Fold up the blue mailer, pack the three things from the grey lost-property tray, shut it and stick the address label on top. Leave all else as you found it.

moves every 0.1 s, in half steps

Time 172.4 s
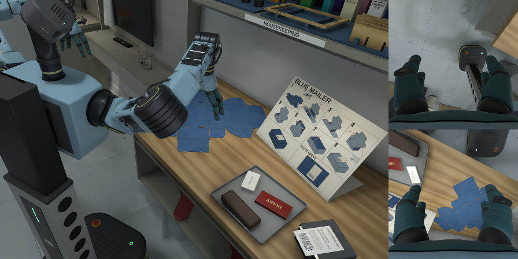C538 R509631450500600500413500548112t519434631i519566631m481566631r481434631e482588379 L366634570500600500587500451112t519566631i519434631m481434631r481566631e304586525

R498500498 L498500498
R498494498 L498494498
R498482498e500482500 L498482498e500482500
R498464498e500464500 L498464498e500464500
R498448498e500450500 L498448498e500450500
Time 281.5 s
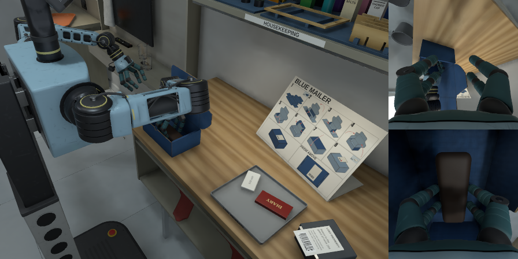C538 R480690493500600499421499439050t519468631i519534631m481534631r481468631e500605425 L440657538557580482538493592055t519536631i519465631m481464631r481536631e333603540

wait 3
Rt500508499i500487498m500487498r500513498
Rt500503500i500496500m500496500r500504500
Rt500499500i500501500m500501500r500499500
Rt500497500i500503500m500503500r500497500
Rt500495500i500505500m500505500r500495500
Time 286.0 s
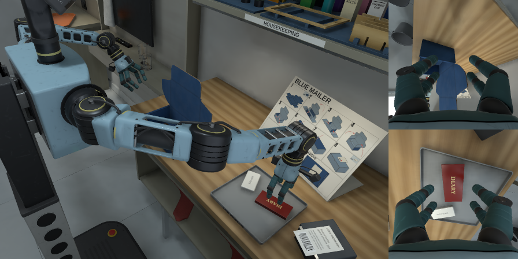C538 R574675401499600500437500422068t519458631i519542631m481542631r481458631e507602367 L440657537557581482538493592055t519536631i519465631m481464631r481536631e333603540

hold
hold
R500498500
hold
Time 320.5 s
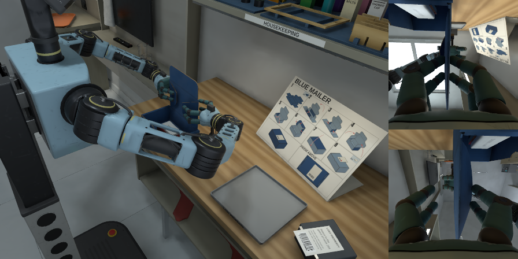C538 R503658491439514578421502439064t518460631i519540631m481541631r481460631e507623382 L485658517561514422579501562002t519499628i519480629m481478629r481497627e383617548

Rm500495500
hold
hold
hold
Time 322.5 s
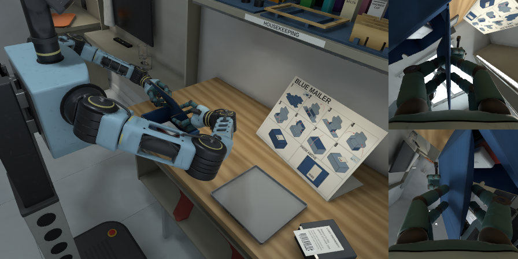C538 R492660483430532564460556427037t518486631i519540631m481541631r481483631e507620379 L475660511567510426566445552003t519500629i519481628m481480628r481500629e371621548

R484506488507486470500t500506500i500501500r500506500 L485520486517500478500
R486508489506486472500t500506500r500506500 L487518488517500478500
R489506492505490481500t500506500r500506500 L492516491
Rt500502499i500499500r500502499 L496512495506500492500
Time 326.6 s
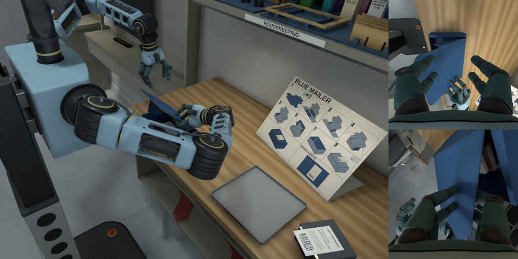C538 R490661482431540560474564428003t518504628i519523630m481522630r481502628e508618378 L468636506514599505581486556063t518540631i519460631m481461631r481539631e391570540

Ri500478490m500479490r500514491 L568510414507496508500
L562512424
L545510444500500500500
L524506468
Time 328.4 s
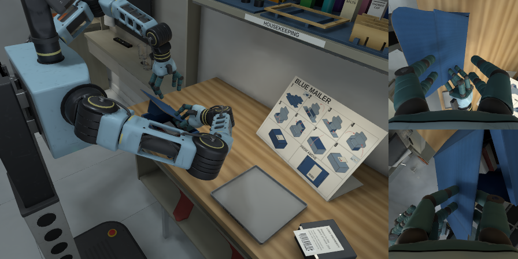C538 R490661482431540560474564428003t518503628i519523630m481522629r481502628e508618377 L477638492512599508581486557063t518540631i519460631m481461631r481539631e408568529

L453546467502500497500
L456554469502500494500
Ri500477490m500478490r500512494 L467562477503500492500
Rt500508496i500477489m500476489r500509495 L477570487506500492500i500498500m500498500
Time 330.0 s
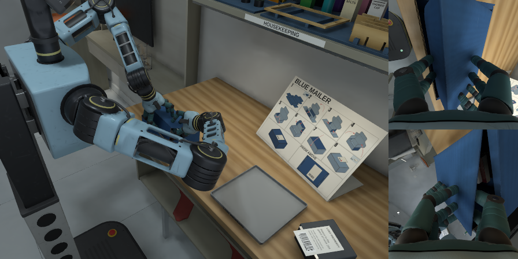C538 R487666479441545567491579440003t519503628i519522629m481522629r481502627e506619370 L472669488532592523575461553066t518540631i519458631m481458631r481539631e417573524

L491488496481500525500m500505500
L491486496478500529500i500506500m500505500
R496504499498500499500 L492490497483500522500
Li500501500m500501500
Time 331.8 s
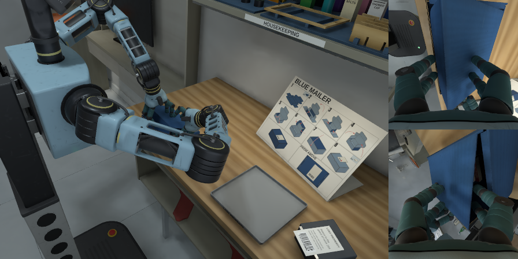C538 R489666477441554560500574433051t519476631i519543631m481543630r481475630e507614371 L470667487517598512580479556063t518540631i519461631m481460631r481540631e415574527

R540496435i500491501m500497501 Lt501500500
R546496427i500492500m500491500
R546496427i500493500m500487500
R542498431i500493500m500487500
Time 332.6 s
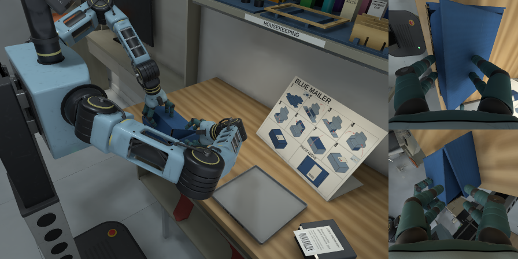C538 R501665457441555559501574433034t519476631i519526631m481526631r481476631e503612358 L470667487517598512580479556063t519540631i519461631m481460631r481540631e415574527

Lt499499500
Lt499499499r500500501
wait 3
R496498502 Lr500499500
Lt500500501
hold
hold
Lr500499499
hold
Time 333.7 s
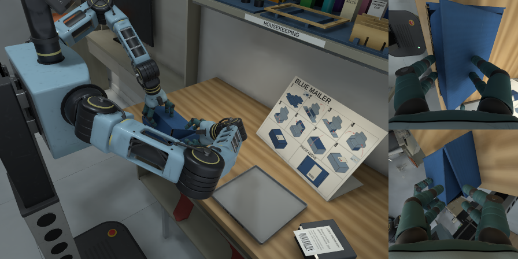C538 R501665457441555559501574432032t519476631i519524631m481525631r481476631e503612358 L470667487517598512580479556063t518540631i519461631m481460631r481540631e415574527

R499498494500502500500 L498502499499500502500
R509498469501512496500 L498508489494500508500t501500500
R519498439503522492500 L500514480488500516500
R526498417503530490500 L497524478481500525500
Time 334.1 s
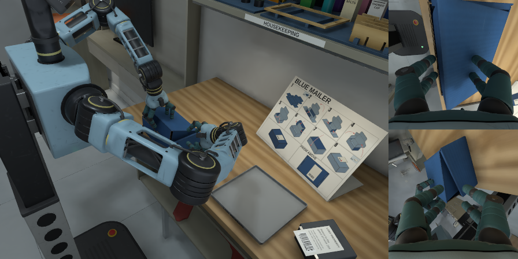C538 R504665451448556564497574433032t519476631i519524631m481525631r481476631e500611353 L470669485511599508581486557064t519541631i519461631m481460631r481541631e416576527

R530498407503532490500 L493530482477500530500r500498500
R532498409503532490500 L492532491478500529500
R528500413503532490500 L494528498484500521500t499499500
R525500424502528491500 L496518499490502513500r500500501
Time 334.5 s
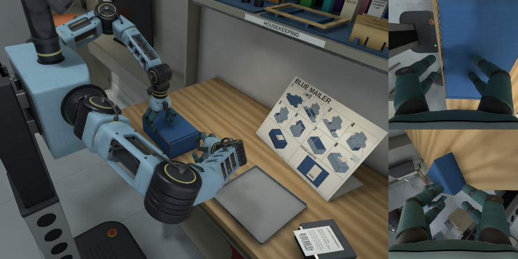C538 R510665436465557574489576436032t519476631i519524631m481525631r481476631e489605339 L470674483496600497581505558064t519541631i519461631m481460631r481539631e418584528

R518500436500524493500 Lt499498500
R511498458499514494500 L496504499r500501500
hold
Lt500498500
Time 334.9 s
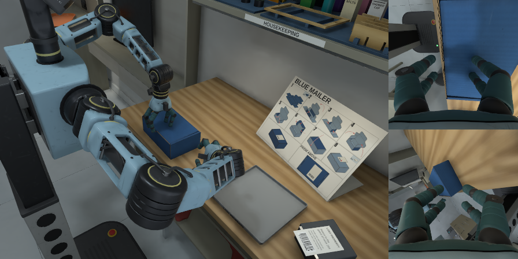C538 R512665429473558577486576437032t519476631i519524631m481525631r481476631e483601333 L469674483495600496582507557064t518540631i519461631m481460631r481540631e419585529

R500500500500500500500
hold
hold
R512500474495524496500t500502500i500496499m500497499r500504499 L496470505
R528500446490548493500t500508498i500486496m500487497r500513496e441474462 L495438516r500501501
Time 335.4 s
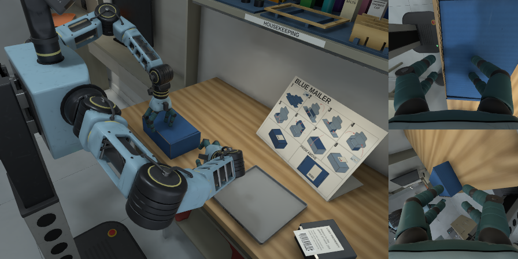C538 R513665429474558577485576437032t519476631i519524631m481525631r481476631e482601332 L469674483495600496582507557063t518540631i519461631m481460631r481540631e418585529

R539498422488566489500t500503500i500494499m500495499r500505499e418464456 L490426550501500498500t500500501
R542496414490570487500t500509498i500486496m500486496r500514496e414458458 L483438582502498497500t500501500
R544498413491572486500t500497501i500506502m500505502r500494502e422458471 L479460610504498495500r500499500
R549500412491572486500t500497501e436450482 L480476623504500495500
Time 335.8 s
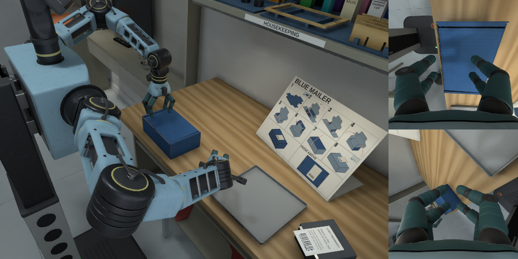C538 R522665414512564576464574443013t519483630i519513628m481514628r481487628e467594325 L468662495496600497581505558063t518539631i519461631m481460631r481540632e409580535

R552502409492572487500 L479486627504500495500
R555500404495570484500 L481486624504500495500
R556502400497570480500 L481488611505500496500
R559502396497566478500 L484490591505500496500
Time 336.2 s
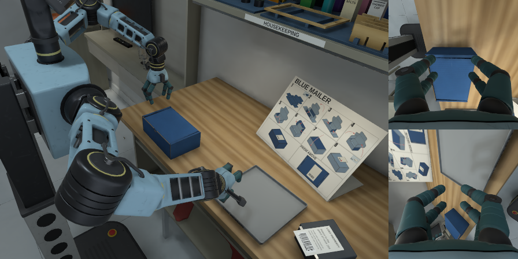C538 R532666398547564561450576459027t519478631i519522631m481522631r481478631e459585324 L465660516499600498582502558063t518540631i519461631m481460631r481540631e397580542

R560502395500564477500 L488494559
R560504395502560474500 L493498530
R561506393503554470500
R561506393505550466500
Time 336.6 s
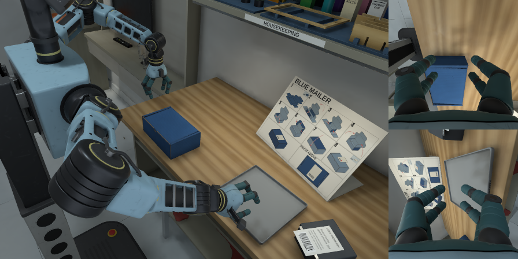C538 R544666379574554540451584478027t519478631i519522631m481522631r481478631e459583324 L464659524500600500582500558063t518540631i519461631m481460631r481540631e393581544

R561506393506544462500 L498498499
R561508396507540460500
R564514406509532459500
R566520422507526460500
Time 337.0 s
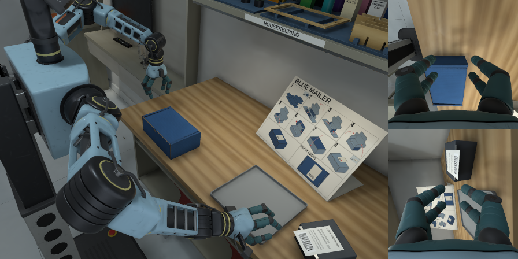C538 R555667360592533522467594493027t519478631i519522631m481522631r481478631e462591323 L464659524500600500582500558063t518540631i519461631m481460631r481540631e393581544

R562528454505516466500
R555532484503508477500
R537524501
hold
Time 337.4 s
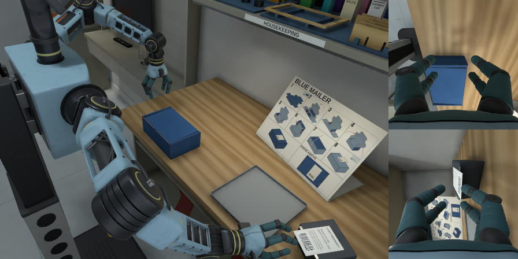C538 R565671354597518516482598497027t519478631i519522631m481522631r481478631e472599327 L464659524500600500582500558063t518540631i519461631m481460631r481540631e393581544

hold
hold
hold
hold
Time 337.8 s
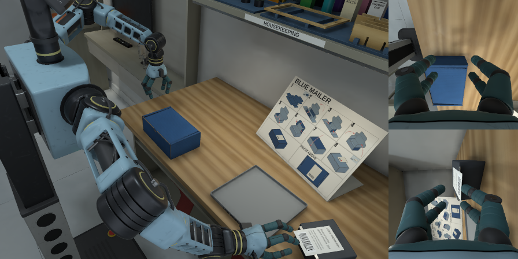C538 R566672355597518516483598497027t519478631i519522631m481522631r481478631e473599327 L464659524500600500582500558063t518540631i519461631m481460631r481540631e393581544

R510516503500498493500t500502499i500497499m500497499r500503499 Lt500488500i500512500m500512500r500488500
R519530505501498488500t500506498i500490497m500489497r500510497
R528538509502498487500t500502500i500496499m500496499r500504499 Lt500488500i500512500m500512500r500488500
R533532510502498487500t500506499i500489497m500489497r500510497 Lt500488500i500513500m500512500r500488500
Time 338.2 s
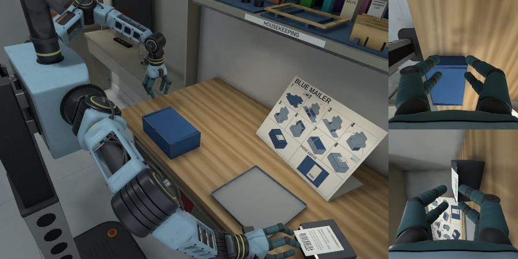C538 R569676355598513517488599498018t519482630i519516629m481516630r481484629e479603331 L464659524500600500582500558042t518529631i519471632m481470631r481530631e393581544

R534520511t500498502i500504502m500504502r500496502 Lt500488500i500513500m500512500r500487500
R533510510t500498501r500496502 Lt500488500i500513500m500513500r500487500
R530502507 Lt500497499i500503499m500504499r500496499
R525500507 Lt500491497i500514495m500514495r500486495
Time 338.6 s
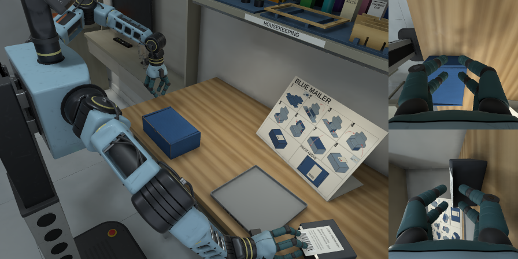C538 R576679357598509518491600499022t519481631i519519631m481518631r481481631e485608335 L464659524500600500582500558016t518516631i519483632m481483631r481517631e393581544

R516498502m500502500 Lt500496500i500505500m500505500r500495500
Lt500491497i500515495m500514495r500486495
Lt500484492i500525486m500525486r500475486
R497498500 Lt500498500i500504499m500504499r500496499
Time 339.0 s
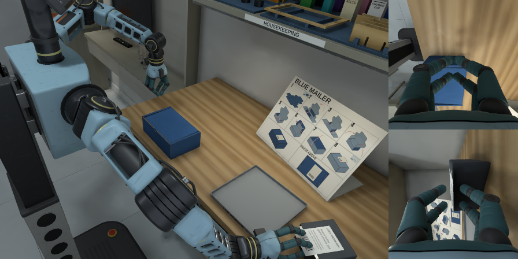C538 R578679357598509518491600499023t519480631i519520631m481520631r481481631e486608336 L464659524500600500582500558000t518509629i519493629m481492628r481507629e393581544

Lt500499500i500503499m500503499r500497499
Lt500505503i500494503m500495503r500505503
Rt500505500i500494500m500495500r500505500 Li500492503m500494503r500506503
Li500493503
Rt500505500m500495500r500505500 Lt500501501
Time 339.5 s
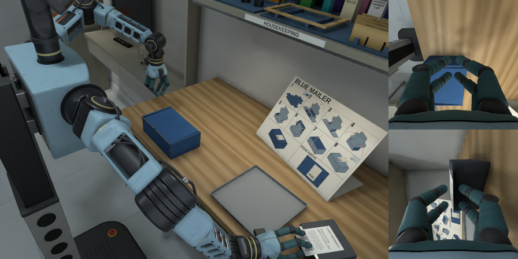C538 R578679357598509518491600498019t519482631i519518631m481518631r481482631e486608336 L464659524500600500582500558005t518512631i519491630m481490630r481510630e393581544

Rt500505500i500494500m500495500r500505500
Rt500505500i500494500m500495500r500505500
Rt500505500i500494500m500495500r500505500
Rt500505500i500494500m500495500r500505500
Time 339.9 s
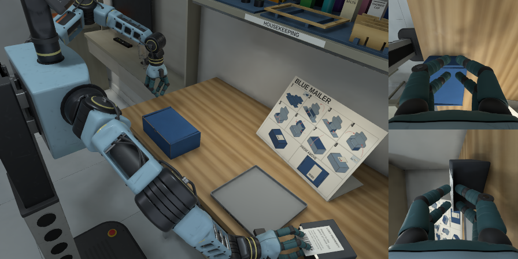C538 R578679357598509518491600498004t519489631i519510631m481512631r481489631e486608336 L464659524500600500582500558008t518512631i519488631m481488631r481512631e393581544

Rt500505500i500494500m500495500r500505500
Rt500505500m500495500r500505500
Rt500501500i500499500r500503500
Rt500504498i500494497m500496498r500505498
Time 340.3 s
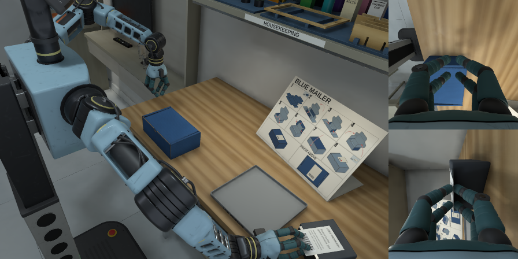C538 R578679357598509517491600498000t519492632i519507632m481507631r481492632e486608336 L464659524500600500582500558008t518512631i519488631m481488631r481512631e393581544

Rt500507496i500488494m500492495r500510495
Rt500509495i500486492m500489494r500513493
Ri500487493
hold
Rm500491496
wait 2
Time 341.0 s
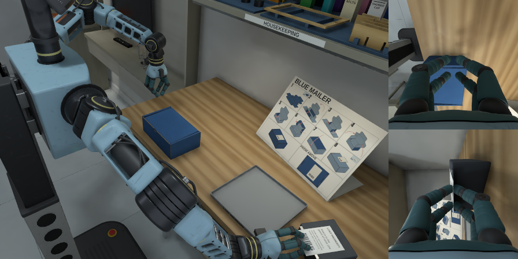C538 R578679357598509518491600499000t519493630i519505631m481506630r481493631e487608336 L464659524500600500582500558008t518512631i519488631m481488631r481512631e393581544

R494490501501500496500
R494478501502500491500
R494464501502500491500
R494452501500500493500
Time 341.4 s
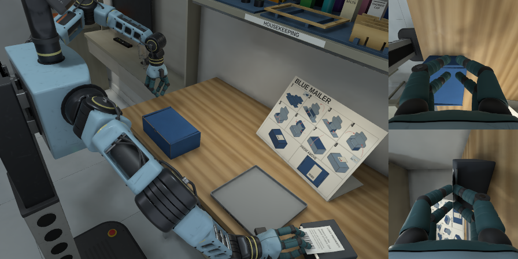C538 R578677357598506518494600499000t519493630i519505631m481506630r481494631e486608336 L464659524500600500582500558008t518512631i519488631m481488631r481512631e393581544

R496440499
R497432500500500500500
R498428499500500503500
R497432500499500504500
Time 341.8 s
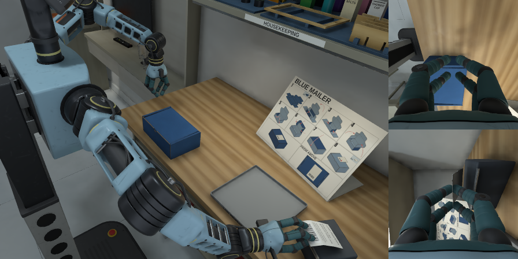C538 R578666357598505517495600499000t519493630i519505631m481506630r481494631e479603331 L464659524500600500582500558008t518512631i519488631m481488631r481512631e393581544

R497452500
R497474500499498502500
hold
hold
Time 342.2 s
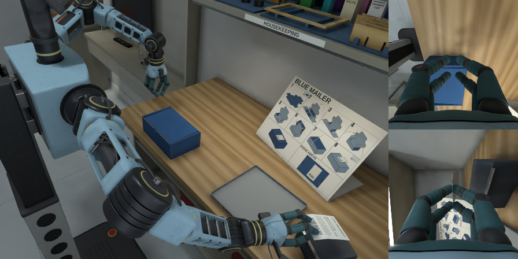C538 R578660357598507517493600499000t519493630i519505631m481506630r481494631e475600328 L464659524500600500582500558008t518512631i519488631m481488631r481512631e393581544

hold
hold
R473498539500494500500
R448498578500488500500
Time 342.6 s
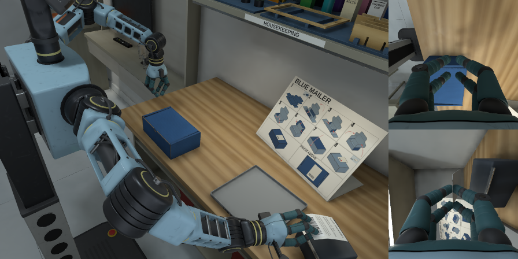C538 R577660359598507518493600499000t519493630i519505631m481506630r481494631e475600328 L464659524500600500582500558008t518512631i519488631m481488631r481512631e393581544

R431498608500484500500
R425498616500482500500
R425498619499480502500
R423500618499480502500
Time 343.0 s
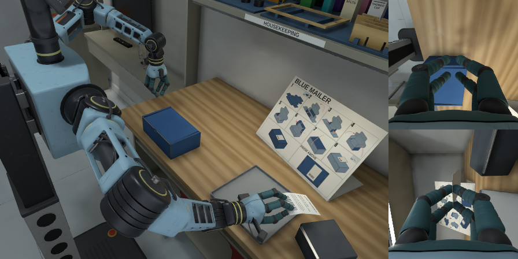C538 R565660378596508528492600497000t519493630i519505631m481506630r481494631e475599328 L464659524500600500582500558008t518512631i519488631m481488631r481512631e393581544

R426498617499480502500
R425498619500480500500
R425498619500480500500
R423498618502480501500
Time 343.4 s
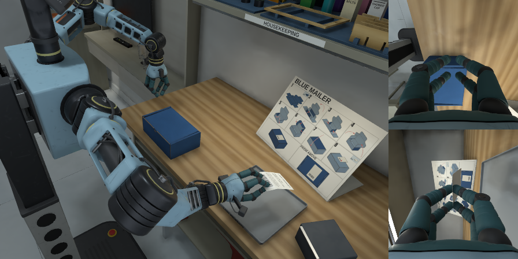C538 R553660398592509538492600496000t519493630i519505631m481506630r481494631e478601330 L464659524500600500582500558008t518512631i519488631m481488631r481512631e393581544

R425498616500480503500
R425500616499480502500
R425500616499480502500
R425500616500480500500
